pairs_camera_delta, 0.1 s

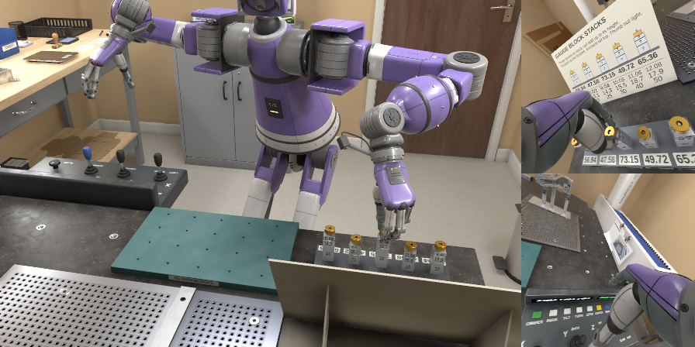R -403 -228 1294, 1 88 48, -73 34 -59, 96, tips 15 -12 123, 21 106 124, 4 106 125, -13 107 122. L 256 115 981, 2 87 50, -19 -49 85, 13, tips 16 -32 124, 24 -61 126, 5 -60 125, -10 -40 60. Camera 695, -1 -87 -48

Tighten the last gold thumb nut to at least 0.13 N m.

R: position x=+0 y=+0 z=+0 | L: position x=+0 y=+0 z=+0 rotation rx=-0.1 ry=+20.3 rz=+11.9 grip=-13 thumb thumb_x=+0 thumb_y=-14 thumb_z=-4 index index_x=-1 index_y=+8 index_z=-2 middle middle_x=+0 middle_y=+6 middle_z=-2 ring ring_x=+0 ring_y=-1 ring_z=-3
